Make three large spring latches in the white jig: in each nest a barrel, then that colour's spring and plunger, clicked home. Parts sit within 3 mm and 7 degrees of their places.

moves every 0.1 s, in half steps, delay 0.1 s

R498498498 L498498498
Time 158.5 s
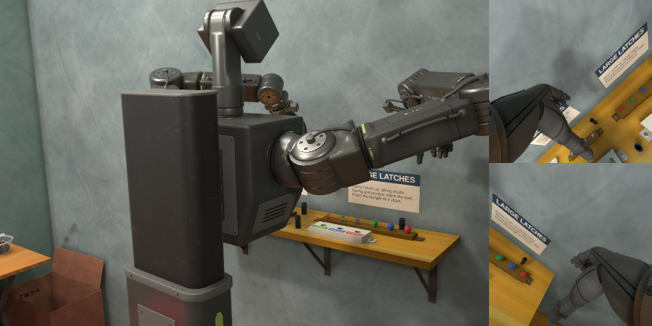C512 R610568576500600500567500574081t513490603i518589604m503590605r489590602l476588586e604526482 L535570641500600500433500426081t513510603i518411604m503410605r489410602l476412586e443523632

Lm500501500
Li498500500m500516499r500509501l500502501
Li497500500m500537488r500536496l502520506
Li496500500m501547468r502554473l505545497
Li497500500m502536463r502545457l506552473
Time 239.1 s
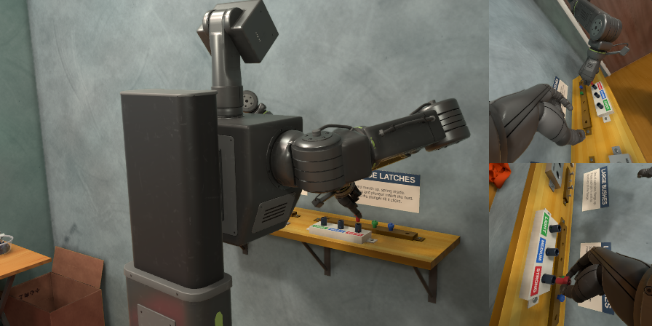C512 R571609597561579511489495599003t513527604i513552605m505533574r492533549l482533545e600542525 L527577631514599495406514531025t513487604i513435606m505464563r492467555l482467550e427544633

R503510494m499499504
R500510496m499499504
R500508498m500500504 L500500498
hold
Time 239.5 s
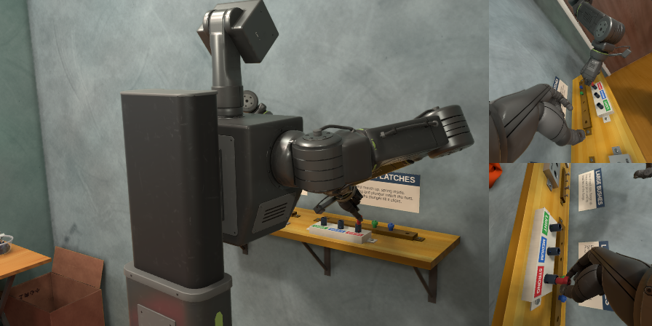C512 R571611596561578514489491599003t513527604i513552605m505532579r492533549l482533545e600544524 L527577631514599495406514531025t513487604i513435606m505464563r492467555l482467550e427544633

R500502498502500500500
hold
hold
R500500498
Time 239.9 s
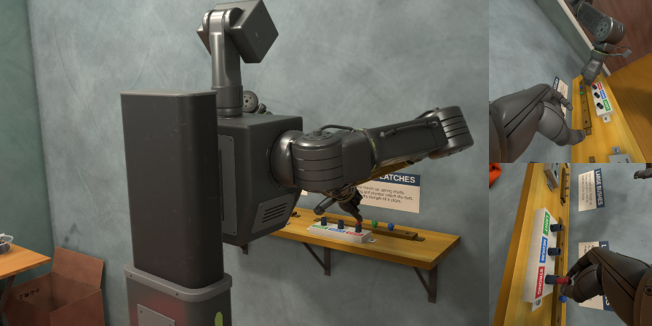C512 R571611596560578515489490599003t512527604i513553605m505533582r492533549l482533545e601545524 L527577631514599495406514531025t513487604i513435606m505464563r492467555l482467550e427545633

Rm499500504
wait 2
R498500500m500500504
hold
Rm500500504
hold
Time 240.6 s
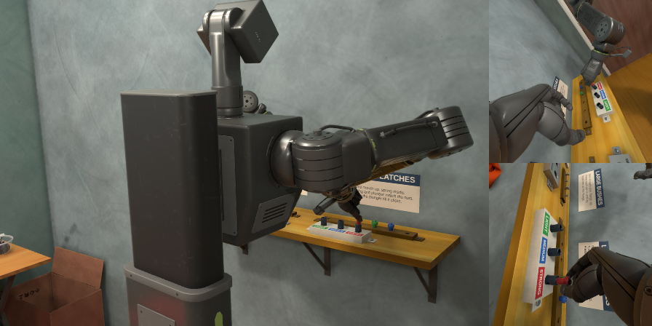C512 R571611596560578515489490599003t512527604i513553605m504533588r492533549l482533545e600545524 L527577631514599495406514531025t513487604i513435606m505464563r492467555l482467550e427545633

hold
R500502498
hold
R500504498
hold
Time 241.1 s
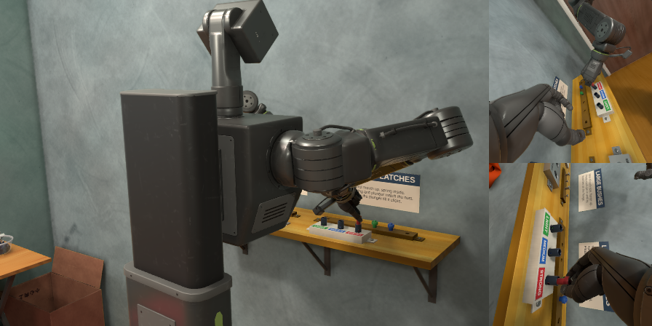C512 R571611596561578515489490599003t512527604i513553605m504533589r492533549l482533545e600545524 L527577631514599495406514531025t513487604i513435606m505464563r492467555l482467550e427545633

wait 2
R502504496
R502506496
hold
R502506496
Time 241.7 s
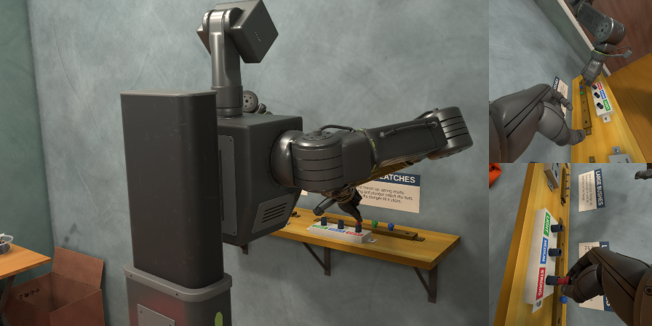C512 R571612596561578515489490599003t511528604i513553605m504533589r492533549l482533545e600545524 L527577631514599495406514531025t513487604i513435606m505464563r492467555l482467550e427545633

hold
hold
R502508498m500501503
hold
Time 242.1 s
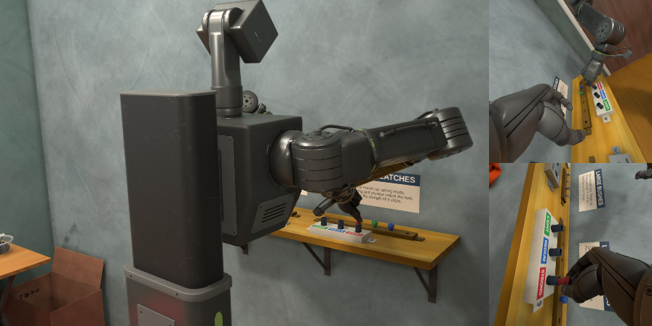C512 R571612596561578515489490599003t511528604i513553605m504533589r492533549l482533545e600545524 L527577631514599495406514531025t513487604i513435606m505464563r492467555l482467550e427545633

R502508496
R502508496m500501503
Ri502491497
Rm500502503
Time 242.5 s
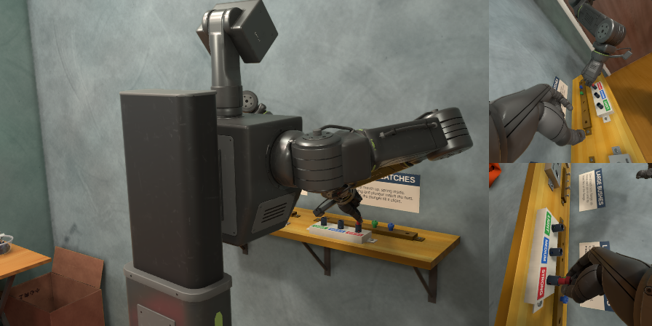C512 R571612596561578515489490599003t511528604i513553605m505534591r492533549l482533545e600546524 L527577631514599495406514531025t513487604i513435606m505464563r492467555l482467550e427545633

hold
Rm499503503
Rm499503503
Rt502510497m499503503
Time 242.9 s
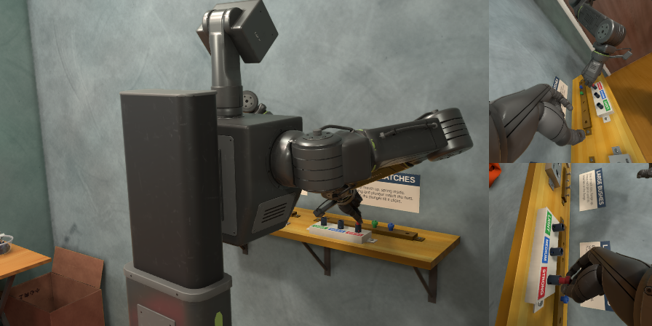C512 R571613596561578515489490599003t512529603i513554605m505535592r492533549l482533545e600546524 L527577631514599495406514531025t513487604i513435606m505464563r492467555l482467550e427545633

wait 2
R500506496
R500508496
R500510496
hold
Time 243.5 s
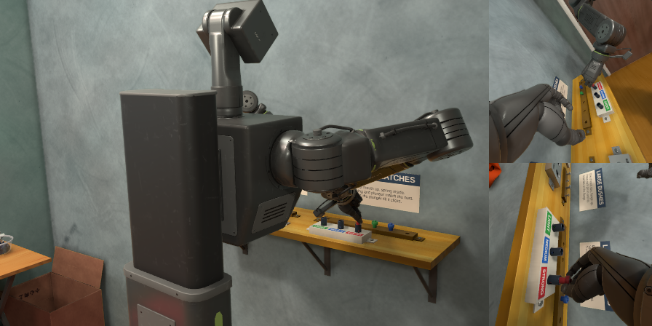C512 R571613596561578515489490599003t512529603i513554605m505535593r492533549l482533545e600546524 L527577631514599495406514531025t513487604i513435606m505464563r492467555l482467550e427545633

R502510498
Rm500500502
hold
hold
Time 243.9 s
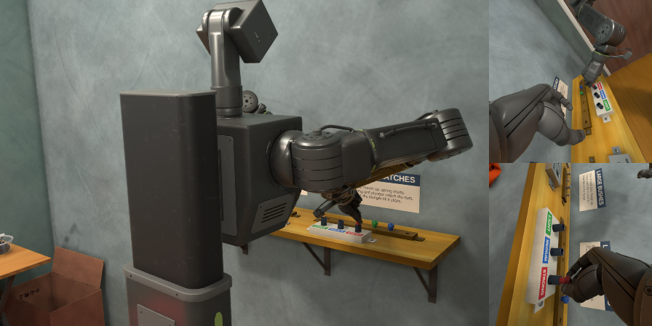C512 R571613596561578515489489599003t512529603i513554605m505534592r492533549l482533545e600546525 L527577631514599496406514531025t513487604i513435606m505464563r492467555l482467550e427545633

R502504496t501505499i501495499m500500501
R502498496t500501500i500501500m500501500
R502496496t500499500
R500494498t500499500i500502500
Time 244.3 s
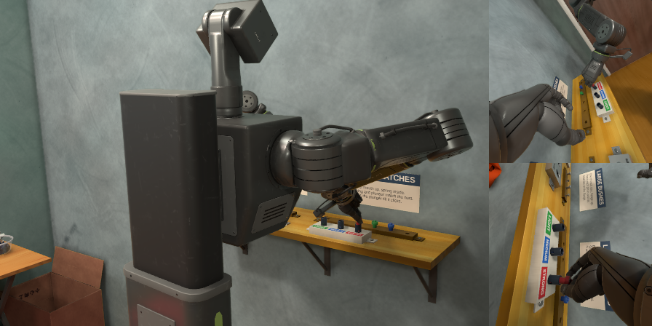C512 R571613596561578515489490599005t512528604i513555605m505534592r492533549l482533545e601546524 L527577631514599495406514531025t513487604i513435606m505464563r492467555l482467550e427545633

R500486498499498506500t500498500
R500476498499498514500m500499498
R502474496499496526500t501497500i500501500m501497488r500500502l500500501
R501478494499496532500t501497500i499500500m501498481r500501504l500501503
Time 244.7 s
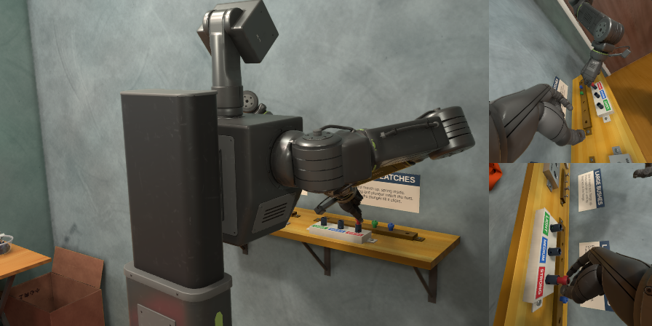C512 R571610596556581515489490599007t512526604i513557605m505534591r492533549l482533545e602543521 L527577631514599495406514531025t513487604i513435606m505464563r492467555l482467550e427545633

R501486494499498526500i499499500m501501478l500500503
Rm500503483r500500503l500500503
Rr500500502
Rt500499501m500501497r500500502
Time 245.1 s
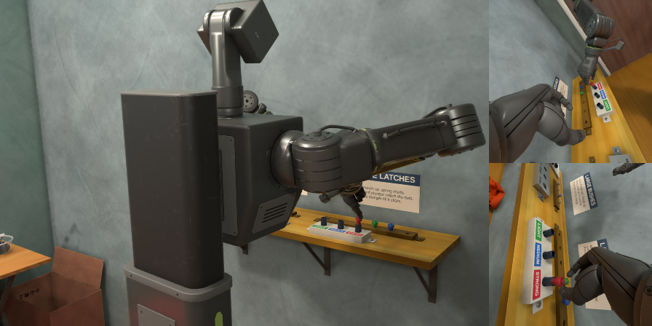C512 R571608596545588515489489599010t513523604i513556605m506535566r492534553l482533548e603542516 L527577631514599495406514531025t513487604i513435606m505464563r492467555l482467550e427545633

Rm500501499l500500501
Rt500504500i503496500m499496502
Rt501510500i504494501m499500506r500500501
Rt501510500i504494500m499503508
